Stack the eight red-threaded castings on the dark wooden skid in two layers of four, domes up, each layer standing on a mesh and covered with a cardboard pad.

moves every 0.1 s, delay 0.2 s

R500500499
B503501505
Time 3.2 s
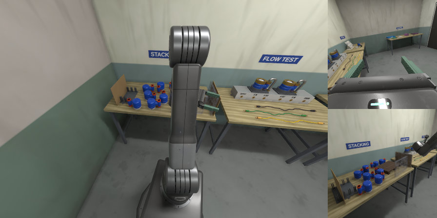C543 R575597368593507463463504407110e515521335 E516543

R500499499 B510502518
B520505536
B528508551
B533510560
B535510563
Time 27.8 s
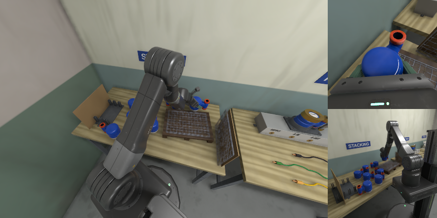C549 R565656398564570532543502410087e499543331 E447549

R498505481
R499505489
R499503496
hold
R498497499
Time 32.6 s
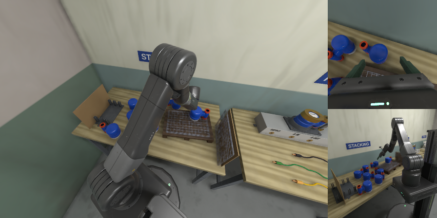C549 R533652408485578560597500523101e505539323 E447549

R495510505501496500500
R497505502501498500500
R498502500
hold
R499500500
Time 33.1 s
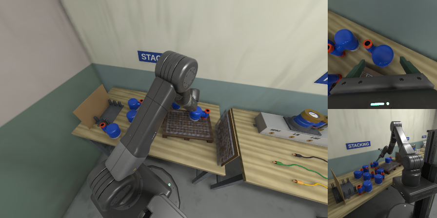C549 R529658412477577560593500536101e508545327 E447549

hold
hold
R498509503
R497519507
R496527511
R495530513
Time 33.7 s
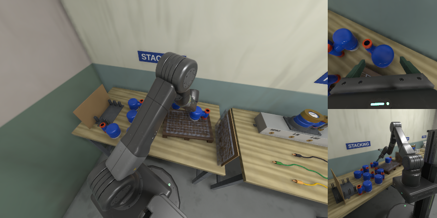C549 R529661413477577560593500536101e508546328 E447549

R494530513
R495526511
R496519509
R496513506500500499460
R497507504500500499460
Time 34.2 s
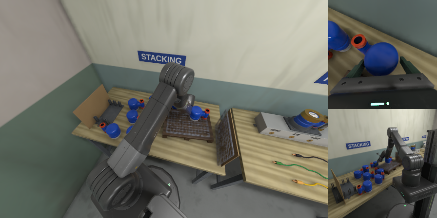C549 R527677419476577560593500536101e510558337 E447549

R499503502500500500460
hold
R500499500500501500460
R499499500500500500490
R499499500500500500490
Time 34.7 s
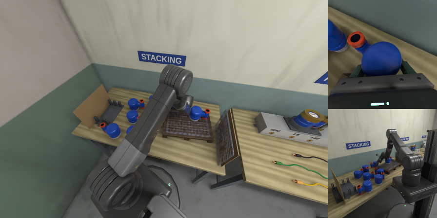C549 R526680421477577560593500536087e510562340 E447549

R499499500500500500490
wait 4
R499495500
R499489500
R499480500
R501471499
R502462495502499501500
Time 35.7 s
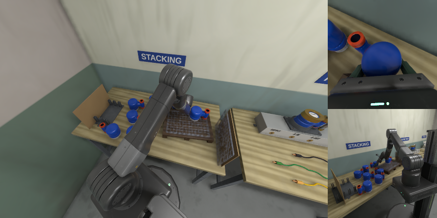C549 R526679421477578559593500536087e510561339 E447549

R502460490503497501500
R502466479502496501500
R502474468501495501500
R502480457501494501500
R501485450500494501500
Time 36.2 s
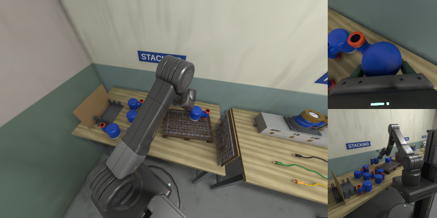C549 R527663416475577559592499540087e508550331 E447549

R500489447500495501500
R499491447500495501500
R499493447500494501500
R499494447500494501500
R499496446500495501500
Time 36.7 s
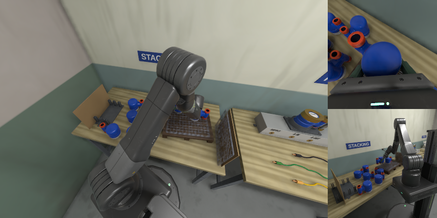C549 R527657393470577556587499549087e510538316 E447549

R498498448501495501500
R498502456501496501500
R498506466500497501500
R498507478500498502500
R498506488
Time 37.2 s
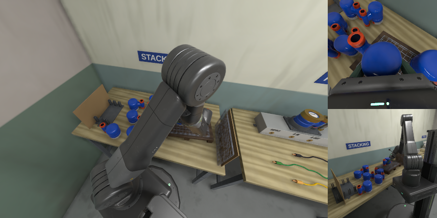C549 R527656363464577552581499558087e513533302 E447549

R498503495500499501500
R498500498
R499498499
R499497499501500502500
hold
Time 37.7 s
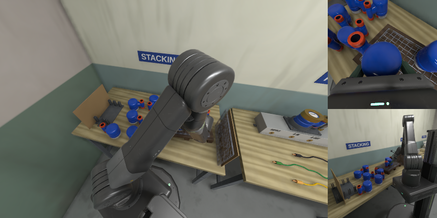C549 R527660357462578551580499560087e516535299 E447549

hold
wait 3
R498496500
hold
hold
hold
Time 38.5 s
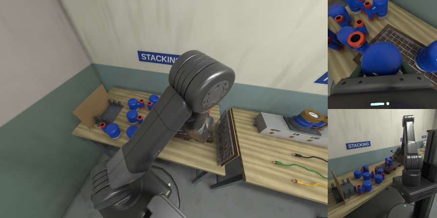C549 R527661357462577551580500560087e517535300 E447549

R500501498501501502500
R500505498
R500508498501501501500
R499508499
R499506499
R499506500500500500513
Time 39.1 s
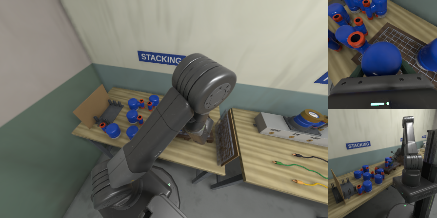C549 R527664357462577552581500559087e519537301 E447549

hold
R498501499
hold
hold
R499499500
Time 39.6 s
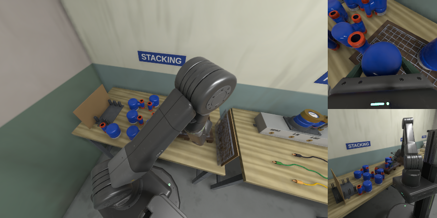C549 R527667357462577552581500559100e521539302 E447549

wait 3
R501491497
R503481493
R506471489
R507465487
R501464489499504500500
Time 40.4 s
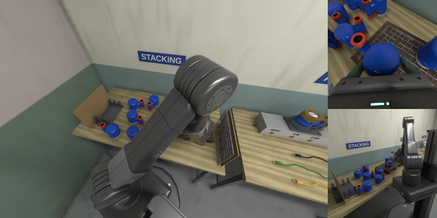C549 R528663356462577552581500559100e519537299 E447549

R492466494498508499505
R479473501497512499500
R470481505496515499500
R465487506495517499500
R462489506495518499500
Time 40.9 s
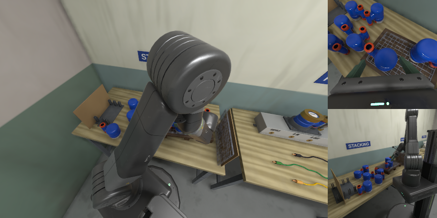C549 R526645352469578554587501549100e504523291 E447549

R461490506495518498500
R460491506495518498500
R460492505496518498500
R460493504496518498500
R460495503496518499500
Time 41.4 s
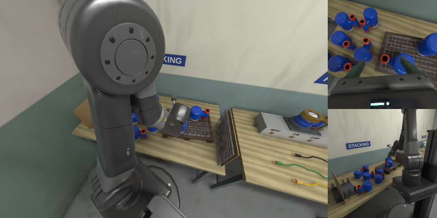C549 R506640355489584553598501517105e480513289 E447549

R460496502497518499500
R465498501498516498500
R470499500498514498500
R472501500499512498500
R471504499500512498500
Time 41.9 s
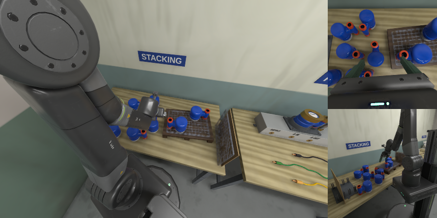C549 R486637357510587548599498483105e462509286 E447549

R470506499501513498500
R469508498503514498500
R465511496504516498500
R461513493504517498500
R459514489504518498500
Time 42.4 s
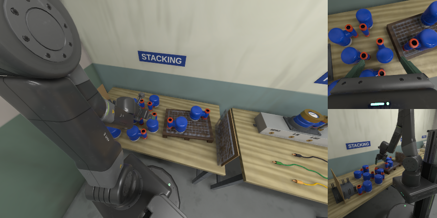C549 R469640357525586544591494459105e455509289 E447549

R460516484505518498500
R462519479506518497500
R466521476507516498500
R473521479506513499500
R483520484504510499500
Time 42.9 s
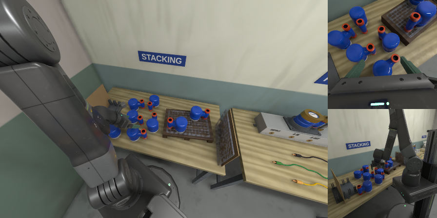C549 R448648350544580540572496430105e434515302 E447549

R492516491502506499500
R498511496501502500500
R500506499
hold
R500500500
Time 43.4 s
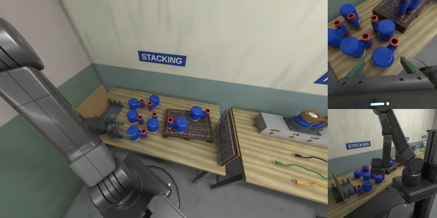C549 R440658342552576539560500420105e415523309 E447549

hold
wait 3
R502500499
hold
hold
hold
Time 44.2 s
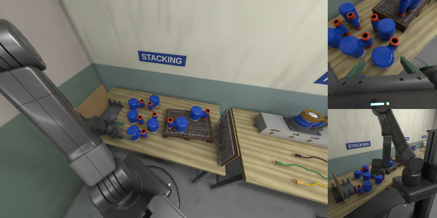C549 R440658343552576539560500420105e415524310 E447549

R504509502500501500500
R508518505
R510526508
R512531508
R512531508
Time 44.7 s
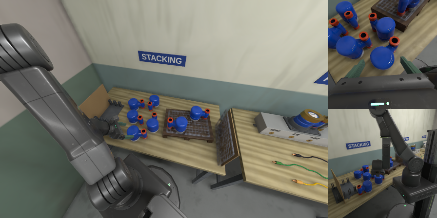C549 R442662344552576538559500419105e414528317 E447549

R511526507
R509519505
R506513503500500501460
R504507502500500501460
R502503501500500500460
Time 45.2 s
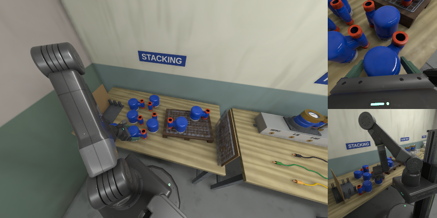C549 R448677348552576538559500419105e417543338 E447549

R501501500
hold
R501499500501500500460
R501499499501500500490
R501499500500500500490
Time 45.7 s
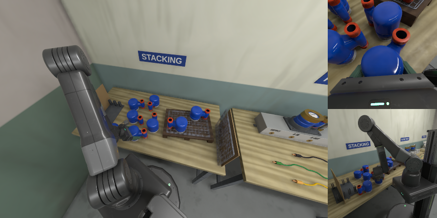C549 R449680349551577538559500419087e419546342 E447549

R501499500500500499490
hold
hold
R501493499
R500486499
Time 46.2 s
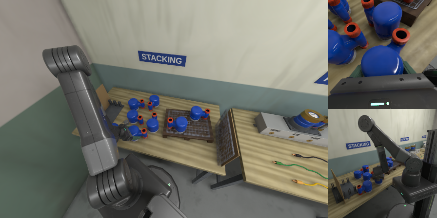C549 R449680349552577538559500419087e419546342 E447549

R501476499
R500464499500501499500
R502456498500503498500
R506454499500504498500
R513457503501503498500
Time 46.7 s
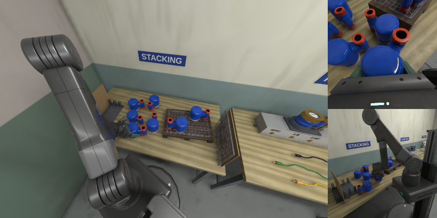C549 R449669349552577537558500418087e421536332 E447549

R521462509501502498500
R529472518
R534481526501501499500
R537488532
R539492533
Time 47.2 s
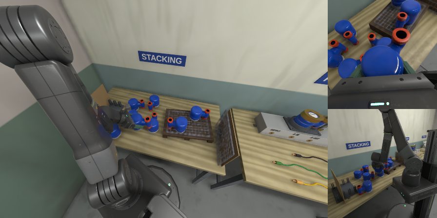C549 R460651355555576534554499416087e434519312 E447549

R540495533
R541497532501500500500
R543498529
R545499526
R546501523
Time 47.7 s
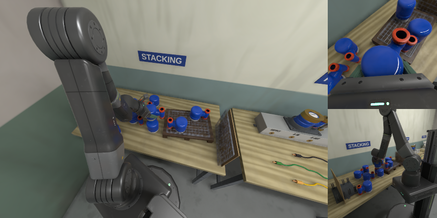C549 R483649373554577535554500416087e451520318 E447549

R547503519
R548505517
R547508515501501499500
R539511512
R529512508
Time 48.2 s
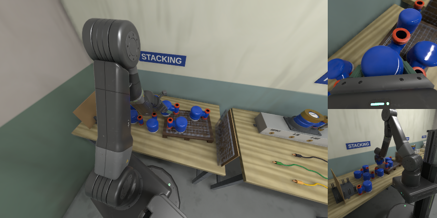C549 R509653385554577535554500416087e469525324 E447549

R517509505500500499500
R508507502
R503503500
R501499500
hold
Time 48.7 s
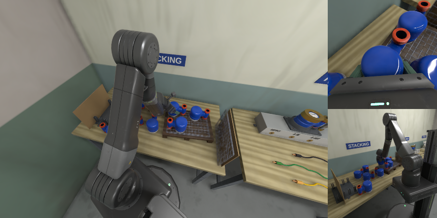C549 R520660388554577534554500416087e480532330 E447549

R499497499
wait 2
R501501498500501498500
R503505498
R503508499
R502508498
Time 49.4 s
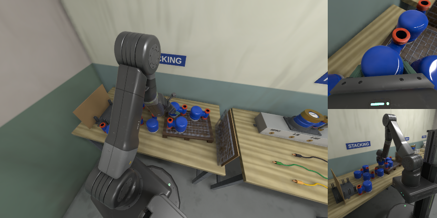C549 R521662388555576534553500415087e481534331 E447549

R500506498
R500506499500500499513
R500503499
hold
hold
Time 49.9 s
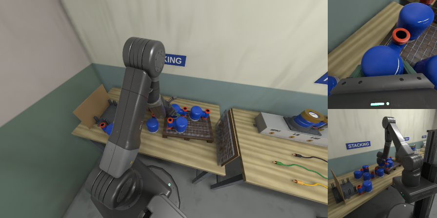C549 R523667389555576534553500415087e485538334 E447549

hold
hold
hold
hold
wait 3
R498499499
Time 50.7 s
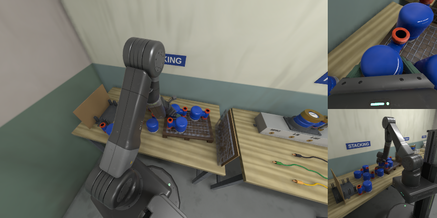C549 R523667388555576534553500415100e485538335 E447549

hold
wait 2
R497491497
R493481495
R488471493
R485465490
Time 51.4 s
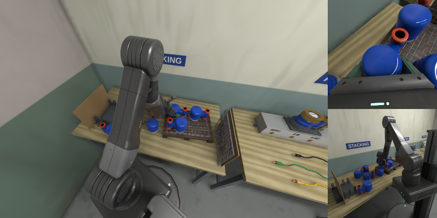C549 R521664387555576534553500415100e483537334 E447549

R479463486500498501500
R472467482499497501505
R464476478499495501500
R458486474499493501500
R456496471498492502500
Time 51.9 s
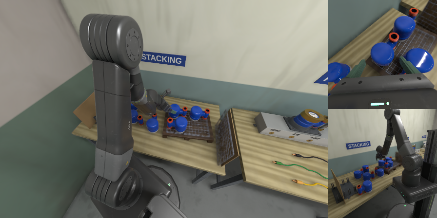C549 R510647381553577535556500417100e471523320 E447549

R455505471498492503500
R455513472498492504500
R457518473497493504500
R464521478497494503500
R474521484498495503500
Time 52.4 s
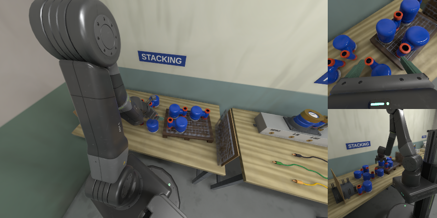C549 R486648366544580540567500426105e462516310 E447549

R485518491498497502500
R494513496
R498508499
hold
R500501500
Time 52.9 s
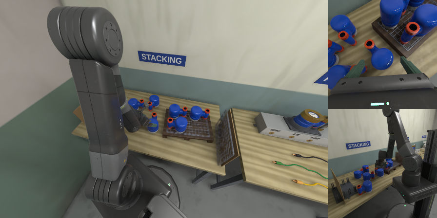C549 R476657360539583540572500430105e461520317 E447549

hold
hold
hold
R501508502500499500500
R504518505
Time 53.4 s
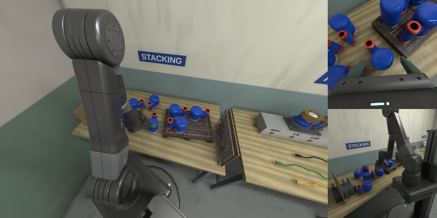C549 R476658360539583540572500430105e461521318 E447549

R507527508
R508530509
R508530508
R507527507
R506520506
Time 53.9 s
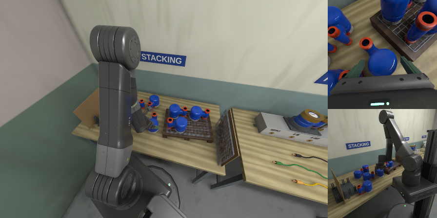C549 R479670364539583540572500431105e468530331 E447549

R504513504501500501460
R503506503501500500460
R501503501500500500460
hold
R500500499500500500460
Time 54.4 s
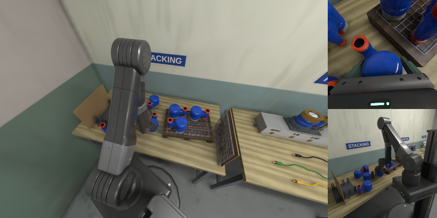C549 R482679367538583541572500431099e474540341 E447549

R500500500500500500490
R500500500500500500490
R500500500500500500490
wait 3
R500494500
R500487500
R501475499501501500500
R502466497502504499500
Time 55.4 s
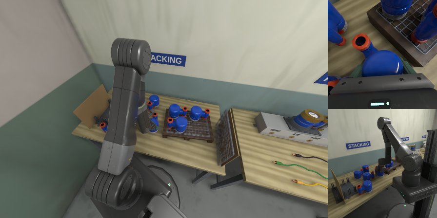C549 R482679366538583540572500431088e474539340 E447549

R505457495503507499500
R509454494503510499500
R512456493503512499500
R513458492504513498500
R514460492504514498500
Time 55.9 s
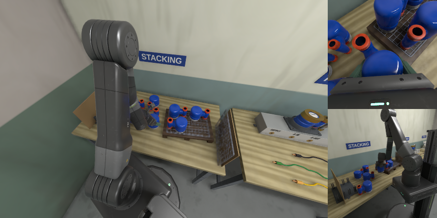C549 R485661365543582537565501424088e466524323 E447549

R517462491504515499500
R523464490504516499500
R530468490503517499500
R537476490501518500500
R542485491500518500500
